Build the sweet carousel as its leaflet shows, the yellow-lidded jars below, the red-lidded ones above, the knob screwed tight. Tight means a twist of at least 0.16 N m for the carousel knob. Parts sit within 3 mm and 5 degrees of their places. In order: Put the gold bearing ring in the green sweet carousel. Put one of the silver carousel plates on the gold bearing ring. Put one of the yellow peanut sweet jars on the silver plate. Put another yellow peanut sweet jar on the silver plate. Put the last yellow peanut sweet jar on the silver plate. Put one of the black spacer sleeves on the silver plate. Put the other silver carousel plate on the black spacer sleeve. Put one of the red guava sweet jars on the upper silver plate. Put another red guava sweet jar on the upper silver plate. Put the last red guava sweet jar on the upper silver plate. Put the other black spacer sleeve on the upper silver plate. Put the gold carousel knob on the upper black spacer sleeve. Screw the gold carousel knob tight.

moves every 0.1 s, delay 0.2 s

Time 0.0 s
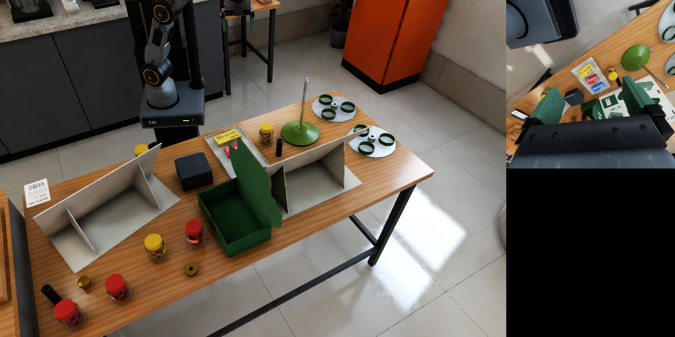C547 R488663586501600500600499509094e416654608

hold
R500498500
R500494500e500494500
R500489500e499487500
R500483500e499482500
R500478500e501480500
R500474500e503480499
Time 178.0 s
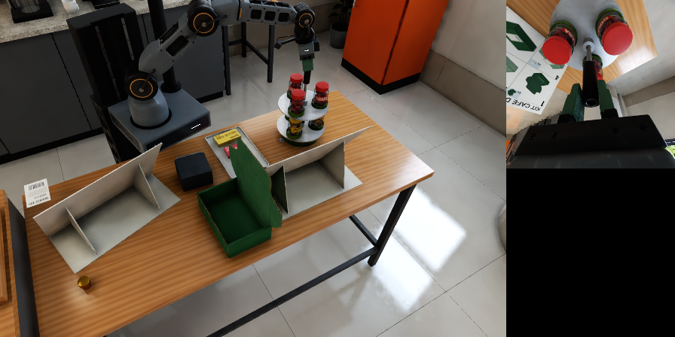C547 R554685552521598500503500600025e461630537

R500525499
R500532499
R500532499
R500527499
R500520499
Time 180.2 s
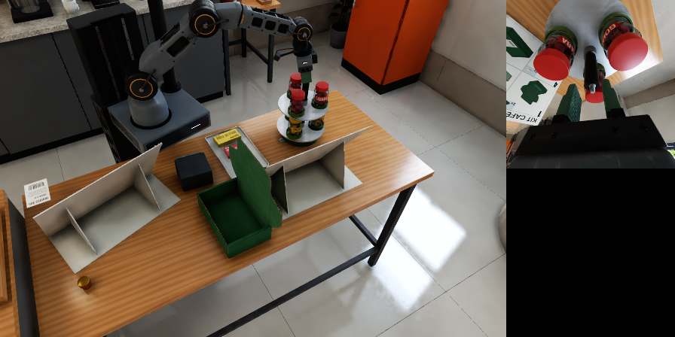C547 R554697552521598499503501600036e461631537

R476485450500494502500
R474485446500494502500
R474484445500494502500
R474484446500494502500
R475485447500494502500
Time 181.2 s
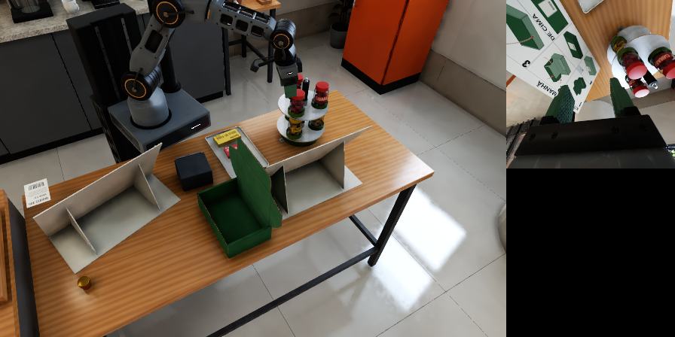C547 R532677503516599503484500599060e441614518

hold
R500501500
B497500495
B488500480
R499499500 B478501461
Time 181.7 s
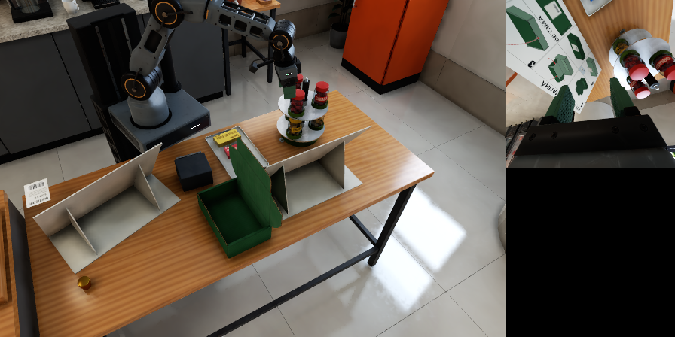C547 R531677501515599503483500599060e441614518

R498498500 B471502447
B470502446
B476501457
B487501474
B499501486
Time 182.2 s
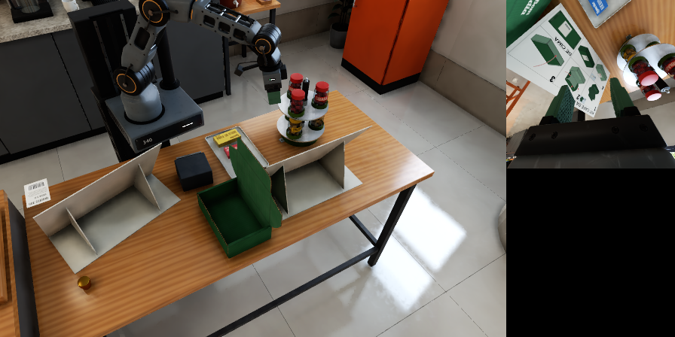C547 R518677493515599501496500600060e431614521

R501501499 B510500482
B520500466
B528499451
R500501497 B532499444
R499500498 B531499444
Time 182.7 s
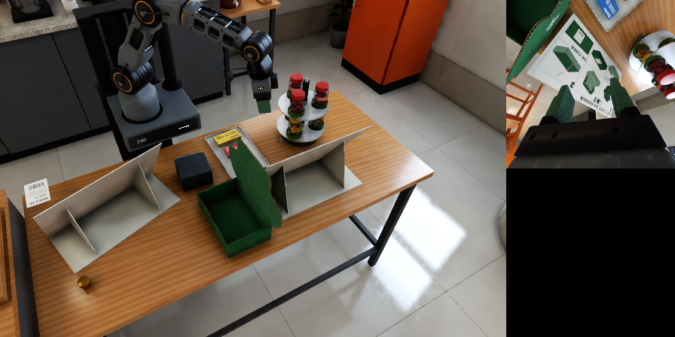C547 R512677478515599499507500600060e428614515

B527499451
B520500464
R500500501 B510500483
R501500503
R501499504
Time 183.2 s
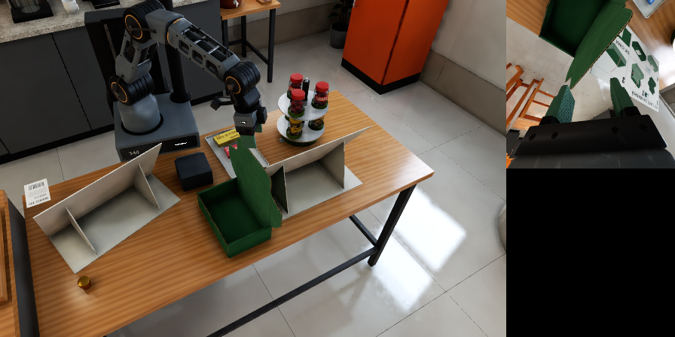C547 R501677440515599496526500597060e427614493

hold
hold
hold
R491505496500499500500
R480512490500497501500
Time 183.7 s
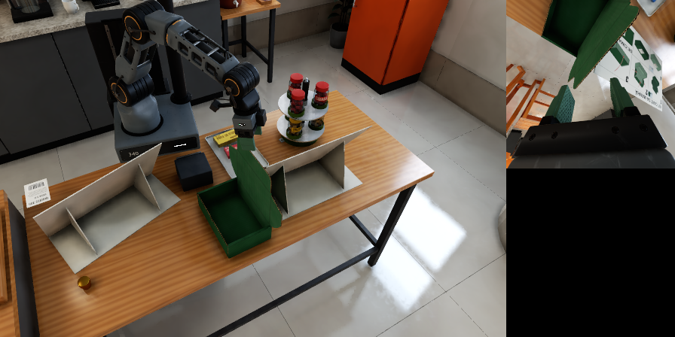C547 R502677439515599496526500596060e427614492

R467519483501496501500
R457525479501495501500
R452528477500494502500
R451529476500493502500
R451529476500493502500
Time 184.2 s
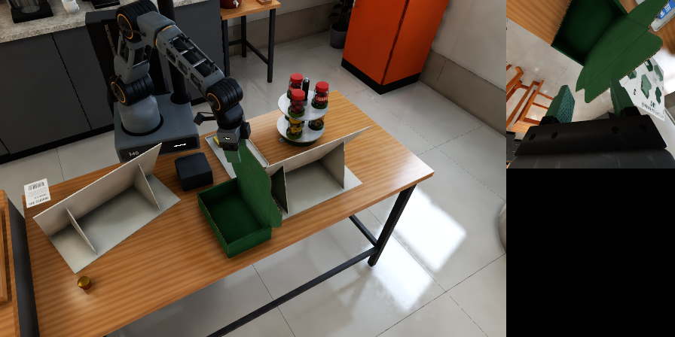C547 R488685433514599498521499598060e422613491

R451529475500494502500
R450529475500494502500
R451530476500493502500
R451530476500493502500
R451529475500494502500
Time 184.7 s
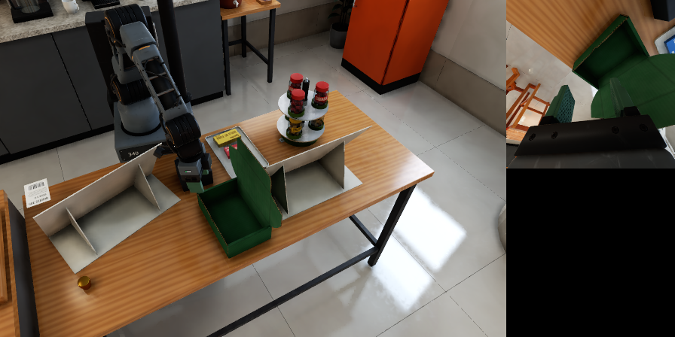C547 R460701418511599499508500600060e416614484

R451529475500494502500
R451529475500494503500
R451529474499494503500
R450530474499493502500
R451529475500493502500
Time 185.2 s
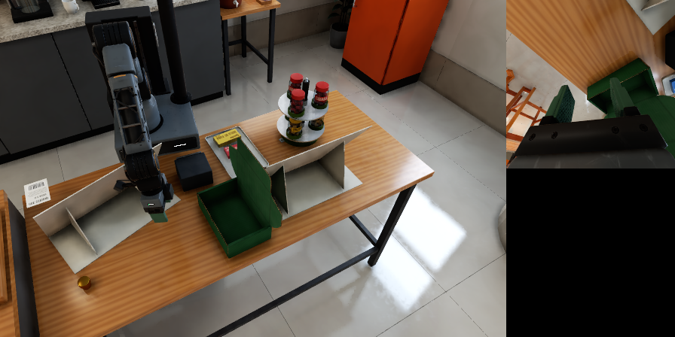C547 R436716406508600501497499600060e409620471

R451529474500494502500
R451529474499494502500
R451530474499494502500
R451530474499494502500
R451529474499493502500
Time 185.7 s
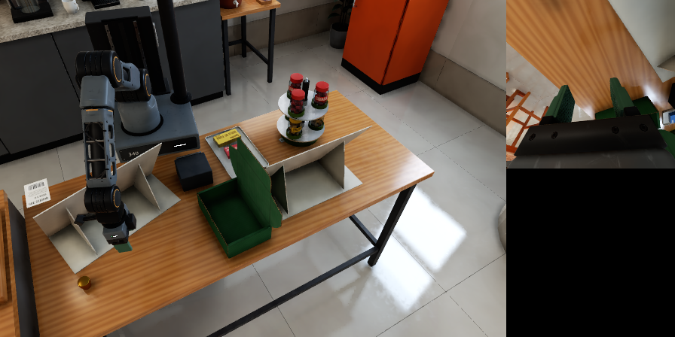C547 R405735390504600501483499599060e399632456

R452528475499493502500
R456527476499494502500
R466521481499496502500
R477514487499498502500
R490506494499499501500
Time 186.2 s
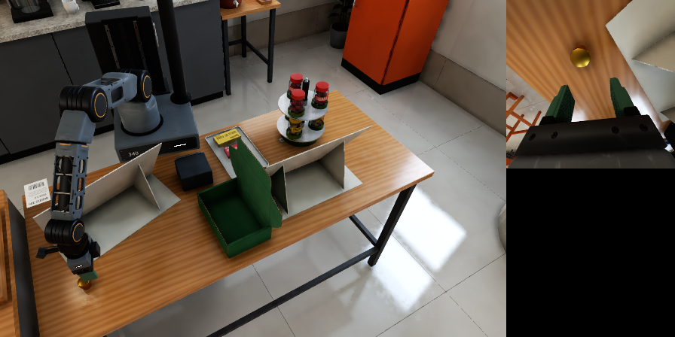C547 R379750377501600501471499596060e387651445

hold
hold
R501500499
R500500499
hold
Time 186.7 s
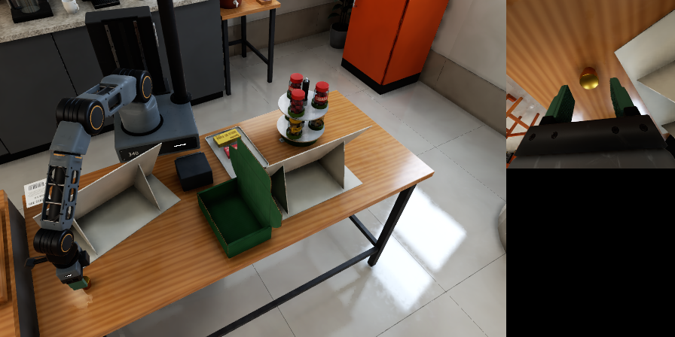C547 R373754373500600500469500595060e384657443

hold
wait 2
R500506499
R499513499
R499518499
R500517499
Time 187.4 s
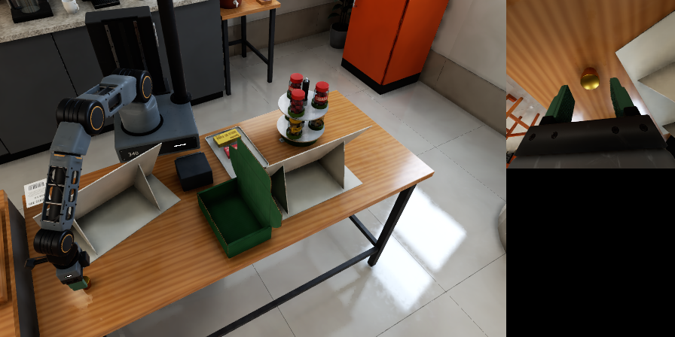C547 R373755373500600500469500595060e384658443

R500514500
R500510500
R500506500
hold
hold
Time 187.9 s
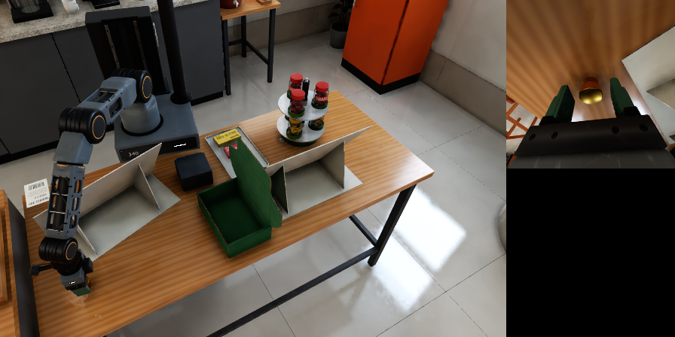C547 R373763373500600500469500595060e384664441

R500500500500500500460
R500500500500500500460
R500500500500500500460
R500499500500500500460
R500499500500500500460
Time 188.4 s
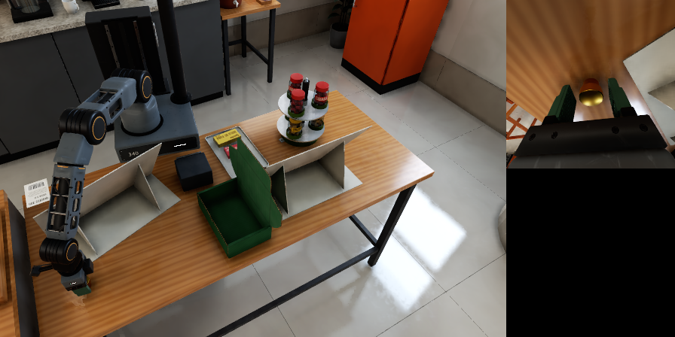C547 R373764373500600500469500595054e384665441

R500500500500500500464
hold
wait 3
R502490501500499500500
R505478504500497500500
R516468511500493500500
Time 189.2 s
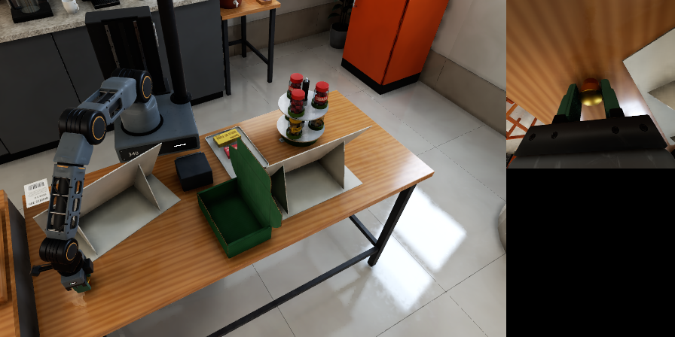C547 R373764373500600500469500595035e384665441

R527464518500488500500
R534461522500485500500
R537460524501483500500
R538460525501482500500
R538460525501483499500
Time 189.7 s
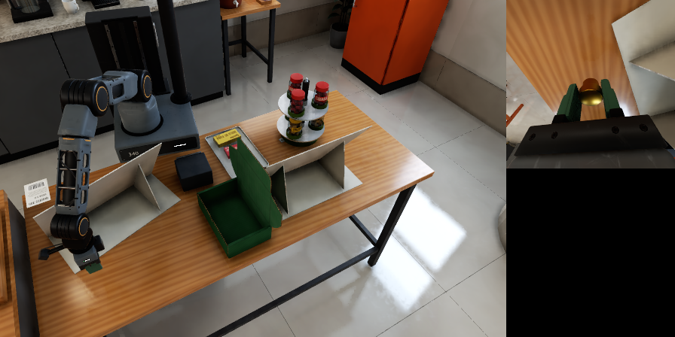C547 R385745381499600499450500587035e389645448

R538459525501483499500
R538459525501482500500
R539460525501482500500
R539460525500483500500
R539461524500483500500
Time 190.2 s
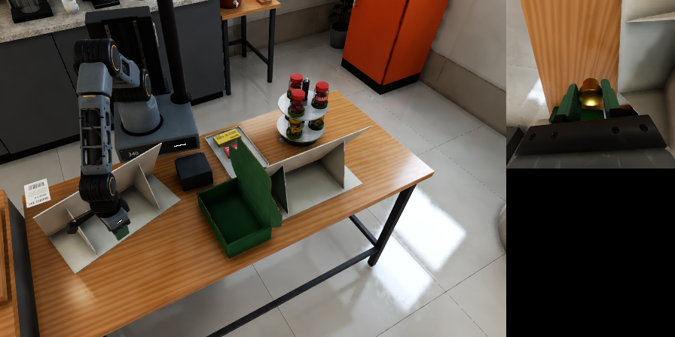C547 R406722395499600500424500565035e399625463

R540461524501483500500
R542463523501482499500
R544465523501482499500
R546467522501482500500
R548470520500482500500
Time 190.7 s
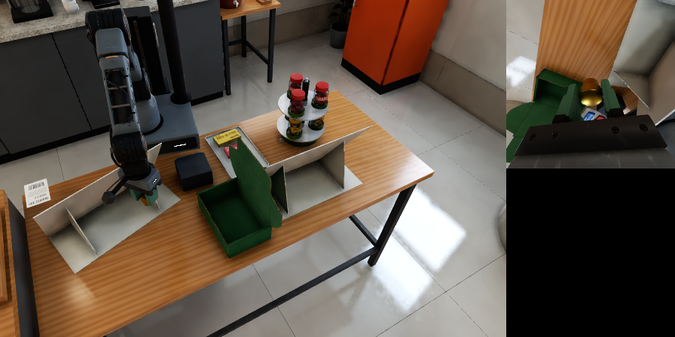C547 R429701409500600500407500537035e406613480

R551473519500482500500
R552474519501482500500
R554476517501483499500
R555479516500483499500
R555480516500482500500
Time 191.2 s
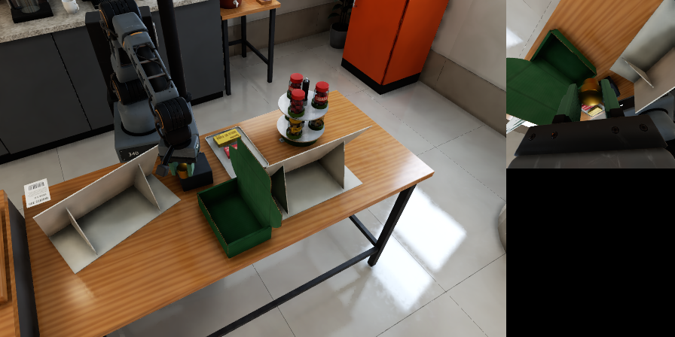C547 R456686420499600500400499504035e412610489

R556481517500483500500
R554482516500484499500
R549483515501485499500
R536487511501488500500
R523492506500492500500
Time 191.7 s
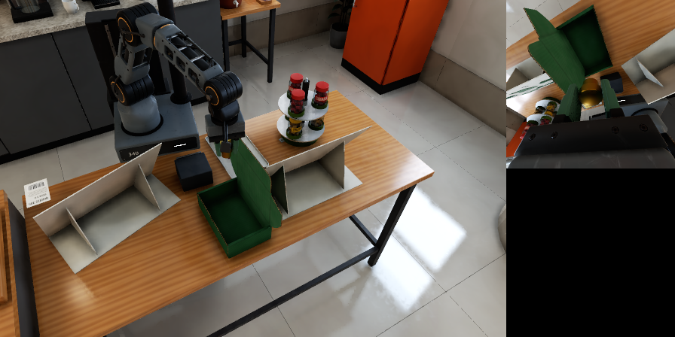C547 R486675430500600500404499472035e424614489

R511496503
hold
R500499500
hold
B499500501
B492500508
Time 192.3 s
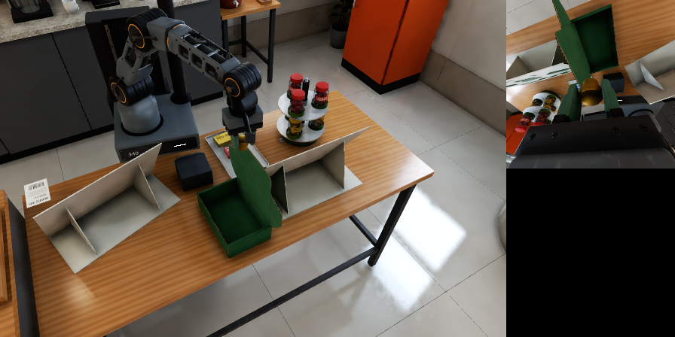C547 R495672433499600500407500462035e430618487

B478500521
B463499536
R500498505 B453498549
B447497554
B446497552
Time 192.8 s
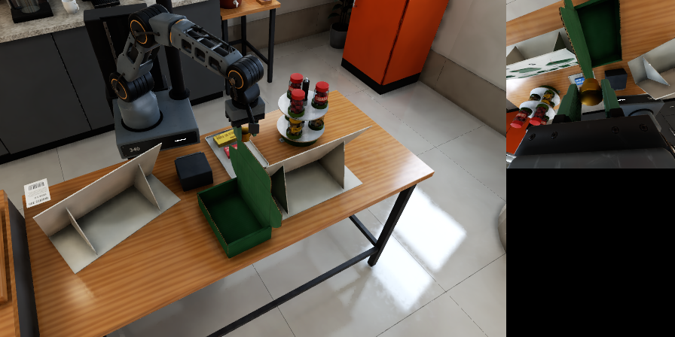C547 R497672446500600500409500458035e430618498

B449497547
B458498539
B471499526
B487499511
R500501496 B503499508
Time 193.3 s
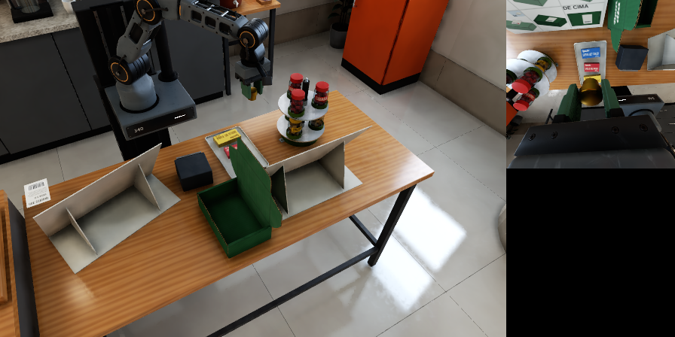C547 R501672495500600499419499441035e426618532

B520500519
R501500499 B535500537
B546501550
R502500500 B552502556
B551502556
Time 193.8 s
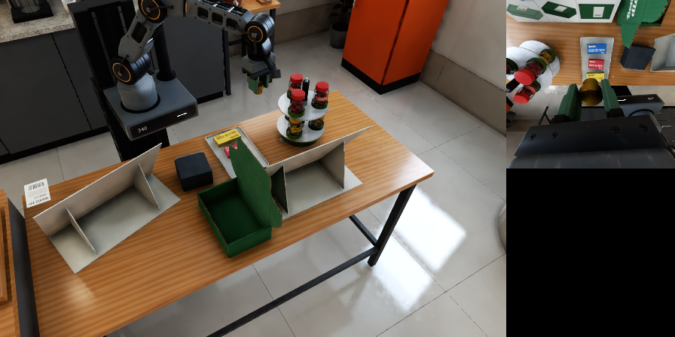C547 R509672500500600500424500435035e431618532

B545502548
B534501537
R499499500 B519500520
R498499500
R497498500
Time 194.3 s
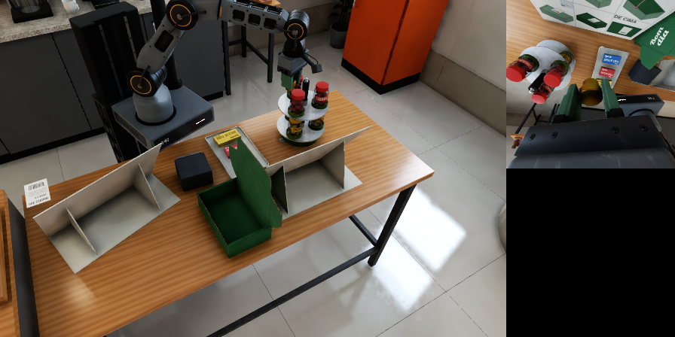C547 R535672506499600500437499422035e451618522

hold
hold
hold
hold
hold
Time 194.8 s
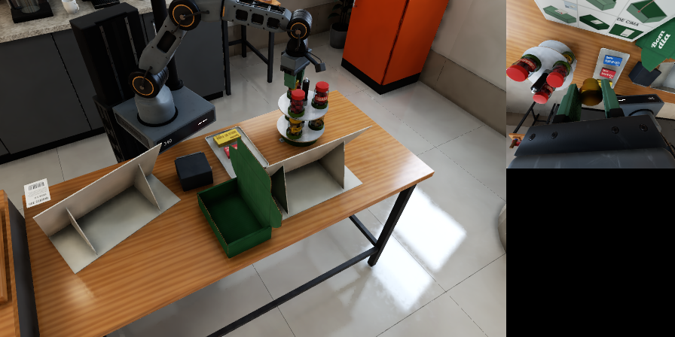C547 R536672506500600500438500421035e452618522

hold
R503503510500497500500
R507507523500492500500
R511512538500487500500
R515516549500484500500
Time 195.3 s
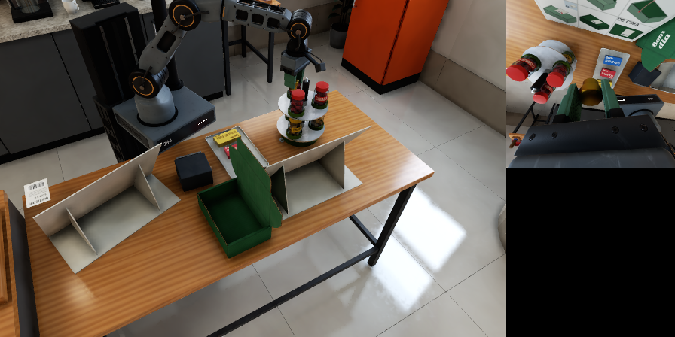C547 R536673507500600500439500420035e453618522

R517519555500482500500
R518519557501481500500
R517518556501481500500
R516517552500482500500
R512513540500486499500
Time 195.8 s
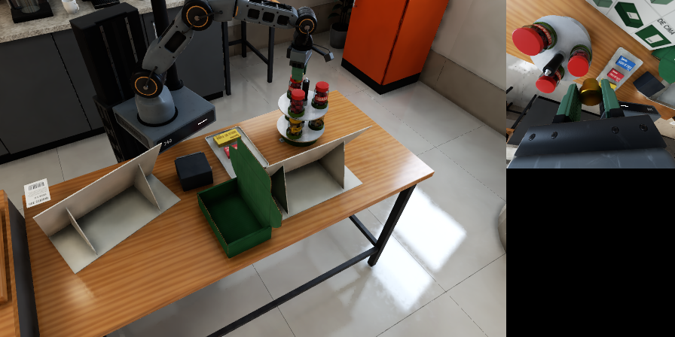C547 R543681531499600499463499407035e460623532

R508508525501491499500
R503503511501496500500
R501501503
hold
hold
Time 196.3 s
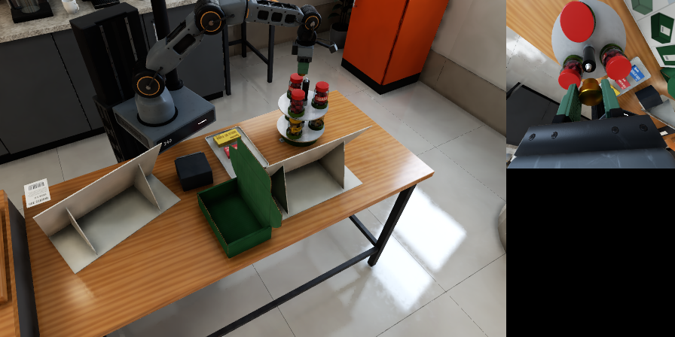C547 R550688553500600500489500401035e466630539

hold
R500499500
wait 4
R506501498
R512503497
R512505497500500499500
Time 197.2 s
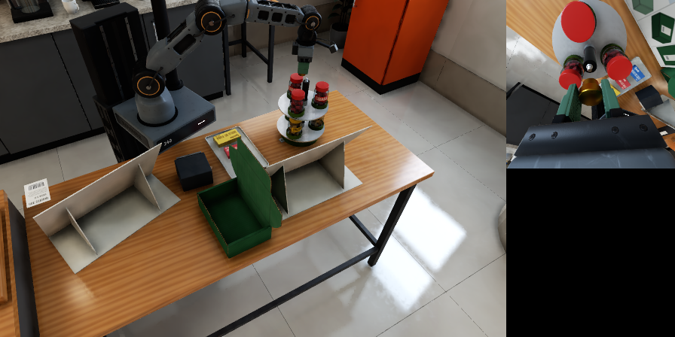C547 R550688553500600500488500401035e467630540

R507507499
R502508499
R501509500
R500508500
R499507500
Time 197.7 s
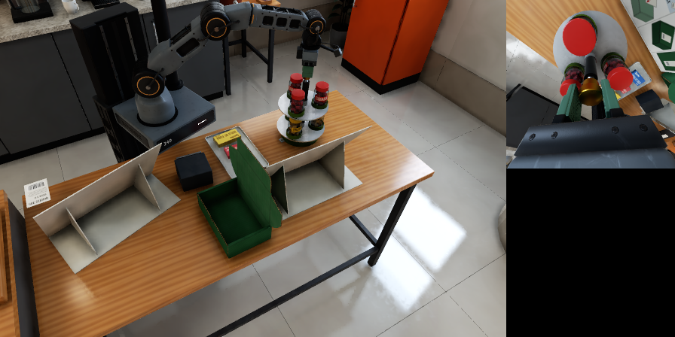C547 R554692552500600500489500401035e470635539

hold
R499504500
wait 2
R499504500500524501500
R499504500500549500500
R499504500500557500500
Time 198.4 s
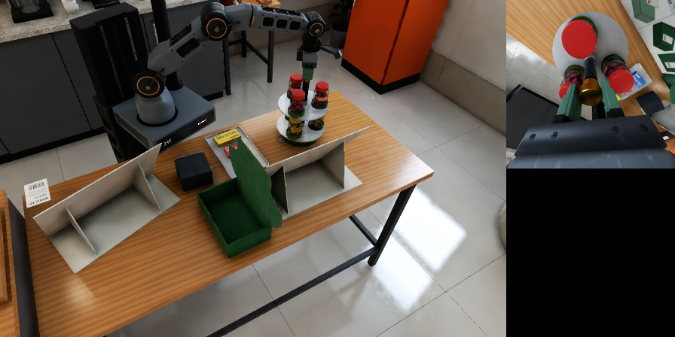C547 R555693552501600500483500401035e471635539

R499504500500558500500
R498503501501558500500
R499503501501558500500
R499503501500558500500
R499503501500558499500
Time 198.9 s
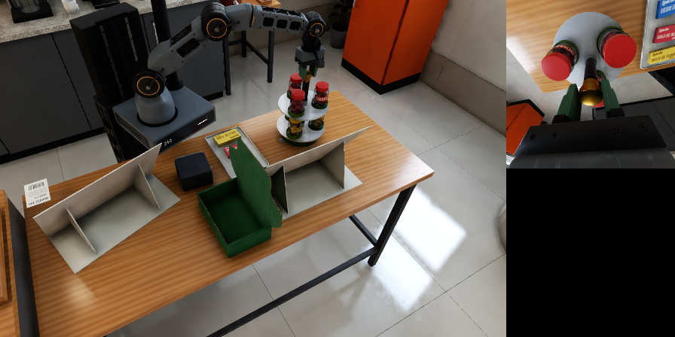C547 R554694552500600500405500469035e471635539

R499503501500558499500
R499503501500558499500
R499503501500557499500
R499503501500558499500
R500503501499558499500
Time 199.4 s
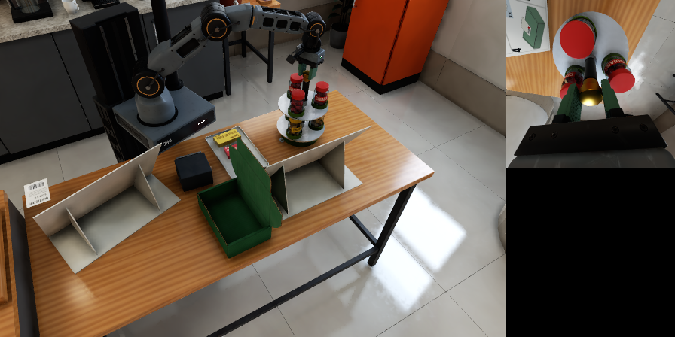C547 R554694552500600500422500563035e471636539

R500503501499558500500
R500503501499558500500
R500503501499558500500
R500503501499558500500
R500503501499558500500
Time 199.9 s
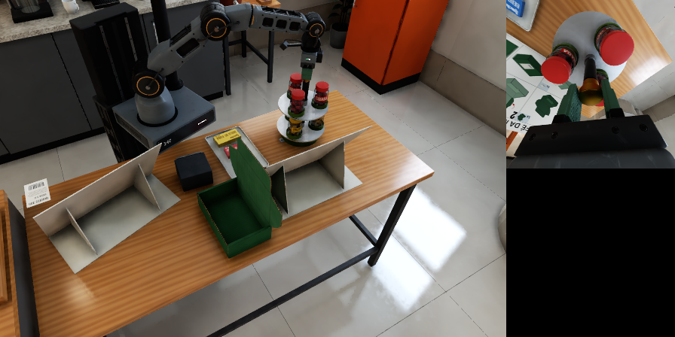C547 R554694552500600501520499598035e471635539

R500503501499558500500
R500503501499558500500
R500503500500558501500
R500503500500558500500
R500503500500558500500
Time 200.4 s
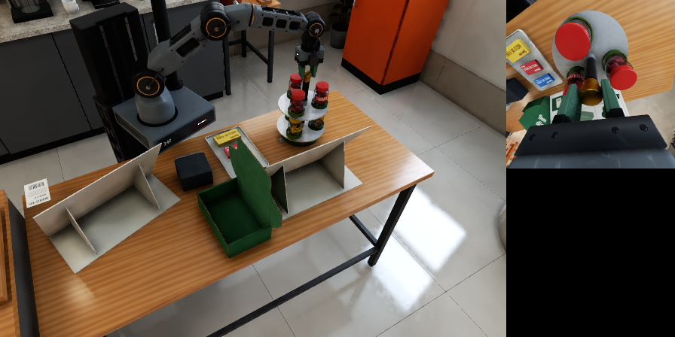C547 R554694553501600500599499515035e470635540

R500503500500558500500
R500503500500558500500
R500503500500554500500
R499502500500534500500
hold
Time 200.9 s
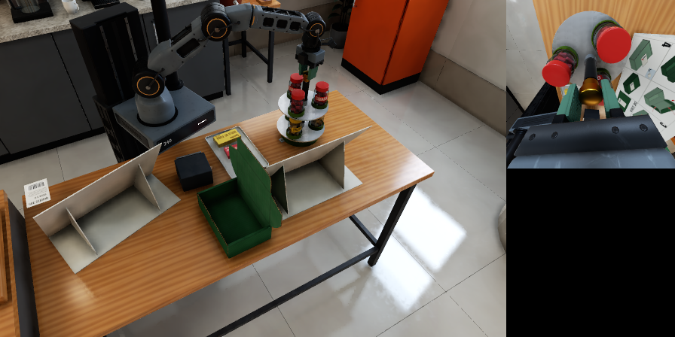C547 R555694552500600500566500425035e471636539

hold
hold
R499503500500500500510
R499503500500500500509
hold
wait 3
